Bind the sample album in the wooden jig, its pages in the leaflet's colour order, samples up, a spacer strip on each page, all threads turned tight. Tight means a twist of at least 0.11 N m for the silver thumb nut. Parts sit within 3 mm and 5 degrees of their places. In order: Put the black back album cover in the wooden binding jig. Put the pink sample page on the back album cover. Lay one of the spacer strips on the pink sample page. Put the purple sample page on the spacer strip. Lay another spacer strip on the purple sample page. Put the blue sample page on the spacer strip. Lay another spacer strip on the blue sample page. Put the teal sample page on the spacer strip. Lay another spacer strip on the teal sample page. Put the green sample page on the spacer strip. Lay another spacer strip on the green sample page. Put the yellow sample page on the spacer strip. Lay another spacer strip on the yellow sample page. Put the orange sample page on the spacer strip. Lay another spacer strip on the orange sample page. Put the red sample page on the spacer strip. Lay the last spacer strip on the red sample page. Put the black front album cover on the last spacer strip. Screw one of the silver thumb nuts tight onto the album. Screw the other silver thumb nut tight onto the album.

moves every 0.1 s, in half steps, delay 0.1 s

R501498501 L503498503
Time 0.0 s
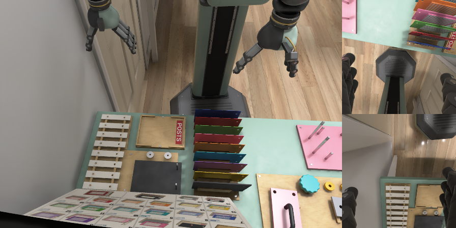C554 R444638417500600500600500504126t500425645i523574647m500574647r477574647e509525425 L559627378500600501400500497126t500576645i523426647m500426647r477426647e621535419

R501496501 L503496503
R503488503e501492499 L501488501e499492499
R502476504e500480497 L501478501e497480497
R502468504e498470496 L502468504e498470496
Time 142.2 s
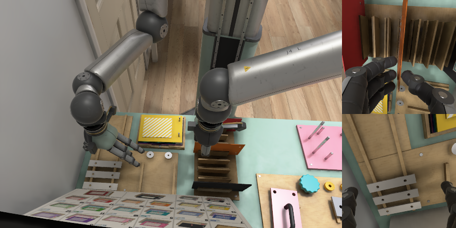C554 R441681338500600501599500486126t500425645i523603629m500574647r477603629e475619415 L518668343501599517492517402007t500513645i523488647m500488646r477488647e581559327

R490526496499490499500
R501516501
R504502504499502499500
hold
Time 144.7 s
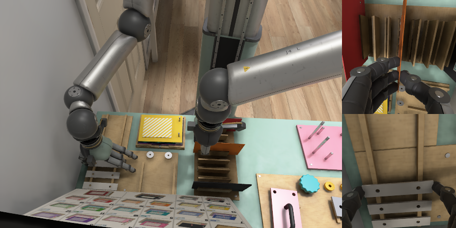C554 R439692337501600500600499494104t500437646i523595635m500558647r477595635e467618416 L518668343501599517492517402000t500508644i523494646m500494646r477494646e581560327

Rt500516501i500493504m500476500r500493505 L504498501
Rt500515502i500493504m500478501r500493504
Rt500513502i500493504m500480501r500493504
Rt500512502i500493504m500482501
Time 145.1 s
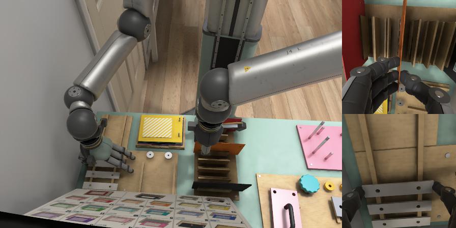C554 R439692337501600500600499494104t500437646i523587640m500559647r477587641e467618416 L518668343501599517493517402000t500508644i523494646m500494646r477494646e581560327

Rt500510501i500493504m500484501r500494503
Rt500505501i500499501m500492501r500498501
Rt500500501i500504498m500499500r500502499
Rt500499500i500505497m500500501r500504498
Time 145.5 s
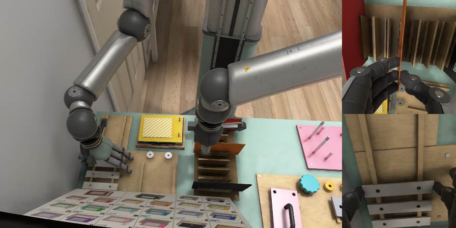C554 R439692337501600500600499494106t500436645i523583643m500560647r477583643e467618416 L518668343501599517493517402000t500508644i523494646m500494646r477494646e581560327

Rm500501500
Rt500499500
Rm500501500
Rt500497500m500502500
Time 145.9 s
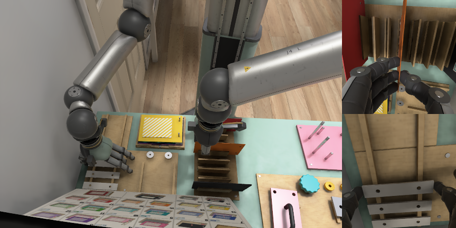C554 R439692337501600500600499494109t500434645i523586641m500561647r477586641e467618416 L518668343501599517493517402000t500508644i523494646m500494646r477494646e581560327

hold
R501500501t500499500i500506496r500506496
R501502501i500510493m500501500r500511492
Rt500501500i500513491m500501500r500512491
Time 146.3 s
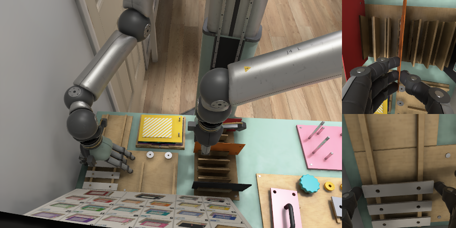C554 R439693337501600500600499494113t500432645i523591638m500563647r477590638e467618416 L518668343501599517493517402000t500508644i523494646m500494646r477494646e581560327

Ri500510493m500501500r500511492
R503498503
Ri500504497m500501500r500504497
Rr500502498
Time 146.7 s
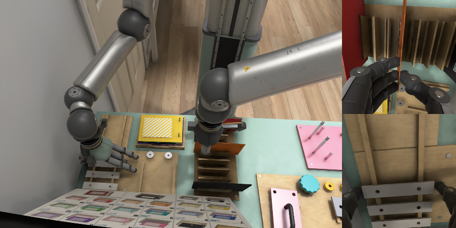C554 R439693337501600500600499494114t500433645i523602629m500565647r477601630e467618416 L518668343501599517493517402000t500508644i523494646m500494646r477494646e581560327

Rt500502500m500498500
Rt500505500m500496500
hold
Rm500497500
Rm500495501r500502498
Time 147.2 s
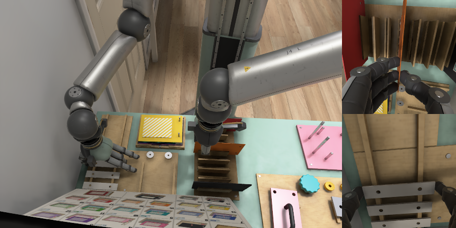C554 R439693337501600500600499494107t500437645i523603629m500562647r477600632e467618416 L518668343501599517493517402000t500508644i523494646m500494646r477494646e581560327

Rt500509502i500497502m500483502r500499500
Rt500516503i500494505m500472502r500496503
Rt500518502i500493505m500471501r500494504
Rt500520502i500494505m500472500r500495504
Ri500494505m500473500r500497502
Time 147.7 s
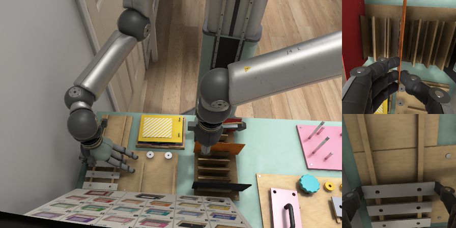C554 R439693337501600500600499494103t500437646i523596635m500558648r477591639e467618416 L518668343501599517493517402000t500508644i523494646m500494646r477494646e581560327

Rt500518501i500493504m500475500r500499501
Rt500516501i500493505m500477500
Rt500514501i500494504m500480501r500498501
R501490501t500511501i500493504m500483501r500499501 L503492500
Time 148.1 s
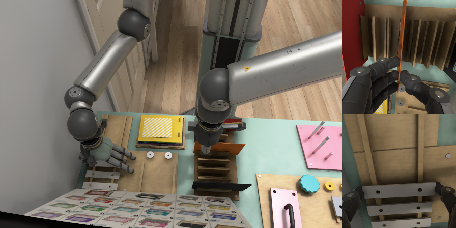C554 R439693337501600500600499494103t500438645i523589640m500559647r477590640e467618416 L518668343501599517493517402000t500508644i523494646m500494646r477494646e581560327

R501476501t500509501i500495503m500487501 L501480499
R514460505500508500500t500508501m500490501r500498501 L501460493506500500500
R533446515500522500500t500507501i500497502m500491501r500499501 L501436487514500500500e507460490
R556452528501542501500t500506501i500498501m500492501 L502414483518500498500
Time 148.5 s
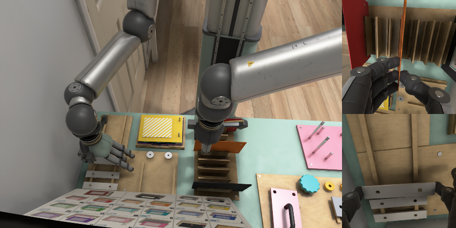C554 R442685338502600499599498487105t500438645i523584643m500560647r477587641e474619417 L518660341501598522493522403000t500508644i523494646m500494646r477494646e583555326

R577472540502566504500t500505501i500499500m500492501 L501396479518500498500
R590488544502578504500t500508502i500501499m500488502r500501499 L497398475514496502500r500509496e507426490
R592492546500580503500t500513502i500501499m500480502r500502498 L489408468510488507500e512434490
R592492546497576503500t500519502i500498501m500472501r500502499 L479428458512478514500e528466494
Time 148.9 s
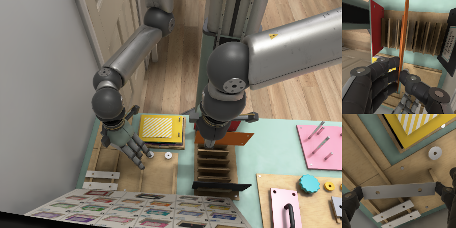C554 R460681347499600500578501437104t500438645i523583643m500559647r477588640e487623431 L517638335498595532496532405000t500508644i523494646m500494646r477494647e585540323

R595492546499574501500t500519502m500471501r500497501 L470452447516466521500e541502495
R592492543500568500500t500519502i500496502r500495503 L467470441516460524500e542522496
R592494543500564500500r500496502 L464474439516458526500e545532499
R592492543499558499500m500472500r500495502 L466474443515460525500e538536500
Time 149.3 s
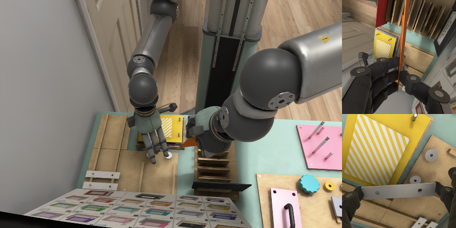C554 R480679357497600500535501406103t500438645i523580644m500558647r477585642e488623446 L508629322472588539516544412000t500508644i523494646m500494646r477494647e595543322

R589492546497554497500 L472478454513464521500
R585494545498548496500t500520501i500498500r500495502 L476480464510470518500
R573496539500536494500t500519502m500474501r500496502 L482486478507480513500
R553502526498524496500 L491492489504490507500
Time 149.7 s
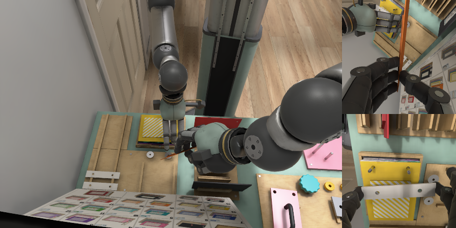C554 R498678366499600500500500400102t500438645i523577645m500558647r477580644e486622455 L503625314453580538528554421000t500508644i523494646m500494646r477494647e601549323

R526516513500512497500t500517502m500476501
R506518506
R501508501 L500500503
hold
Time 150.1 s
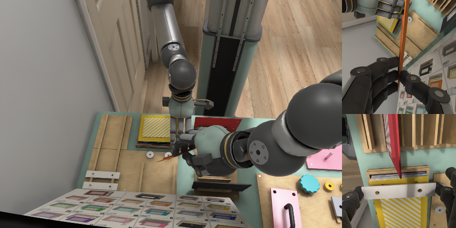C554 R502681367500600500495500400102t500438645i523577645m500558647r477578645e485622456 L502625313451579538529555421000t500508644i523494646m500494646r477494647e601549323

hold
hold
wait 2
L497498503
hold
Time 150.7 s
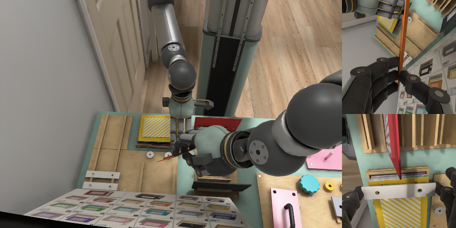C554 R502681367500600500495500400102t500438645i523577645m500558647r477578645e485622456 L502625313451579537529555421000t500508644i523494646m500494646r477494647e601549323

L499498504
hold
hold
R496502502500502500500
R490506502503502500500
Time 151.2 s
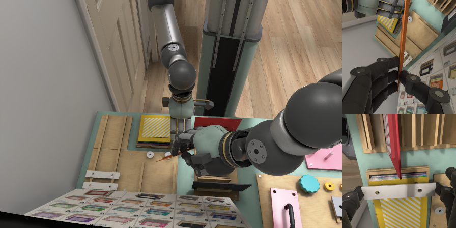C554 R502681367500600500495500400102t500438645i523577645m500558647r477578645e485622456 L502625313451579537529555421000t500508644i523494646m500494646r477494647e601549323

R493506502
R499504501
hold
R500500503
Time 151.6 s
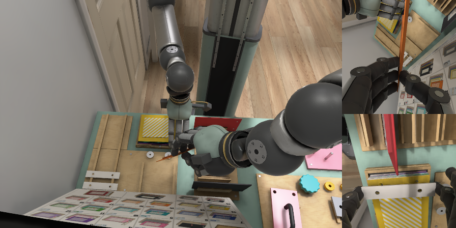C554 R500683367500600501494501400102t500438645i523577645m500558647r477578645e486622456 L502625313451579537529555421000t500508644i523494646m500494646r477494647e601549323

hold
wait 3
R499500501
hold
hold
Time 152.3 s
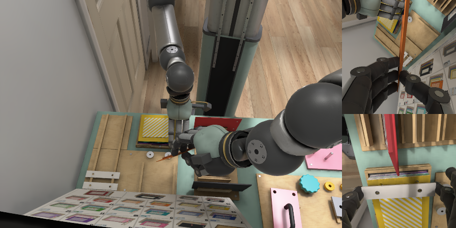C554 R500683367500600501494501400102t500438645i523577645m500558647r477578645e486622456 L502625313451579537529555421000t500508644i523494646m500494646r477494647e601549323

R501500501
hold
R501498501
hold
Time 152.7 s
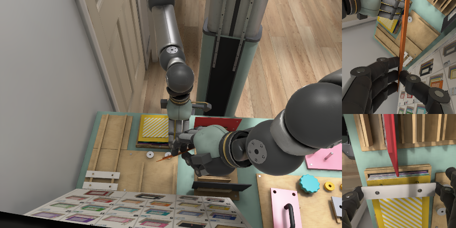C554 R500683367500600501494501400102t500438645i523577645m500558647r477578645e486622456 L502625313451579537529555421000t500508644i523494646m500494646r477494647e601549323

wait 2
R501504501
R500512503
R500518503
R500518503
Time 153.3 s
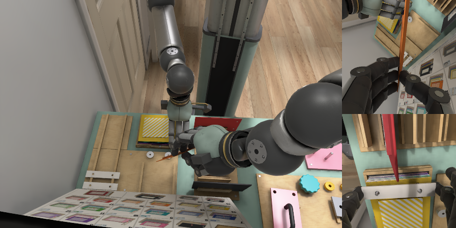C554 R500685367500600501494501400102t500438645i523577645m500558647r477578645e485622456 L502625313451579537529555421000t500508644i523494646m500494646r477494647e601549323

R500512503
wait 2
R500504503
Rt500515502m500480502r500499500 Lt500486493i500508497r500510495
Rt500508503i500499501m500487503r500498501
